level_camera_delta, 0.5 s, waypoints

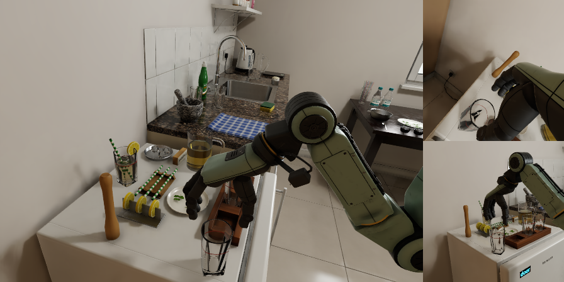R 47 363 383, 0 100 0, -98 0 20, 84, tips 19 4 148, 27 108 150, 5 107 150, -16 108 146. Camera 527, 4 45 89, 100 -9 0

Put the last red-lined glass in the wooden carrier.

R501536499500500500501t500499500i500500500m500500500r500499500
